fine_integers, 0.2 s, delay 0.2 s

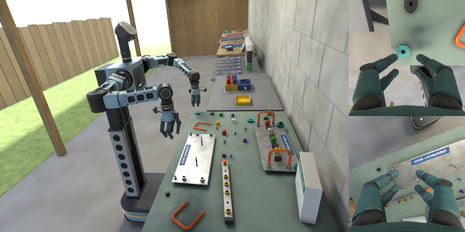R 401 -443 1073, 0 2 -100, 39 92 1, 33, tips 19 -24 131, 19 25 131, -19 25 131, -19 -25 131. L 444 248 935, -1 0 -100, -6 -100 0, 36, tips 19 26 130, 19 -26 130, -19 -26 130, -19 26 130. Base. Camera 655 -1348 1607, -22 88 -43, 97 19 -12
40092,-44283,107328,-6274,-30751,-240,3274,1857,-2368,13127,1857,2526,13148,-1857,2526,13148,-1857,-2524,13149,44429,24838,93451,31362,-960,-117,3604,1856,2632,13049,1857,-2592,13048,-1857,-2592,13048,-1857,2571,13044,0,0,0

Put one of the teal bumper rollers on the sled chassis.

40806,-51638,103186,-8012,-30456,41,2999,1857,-2352,13103,1857,2310,13118,-1857,2310,13118,-1857,-2309,13119,44551,26016,90354,31400,-996,35,4202,1856,2871,13074,1857,-2932,13085,-1857,-2933,13085,-1857,2913,13082,0,0,0
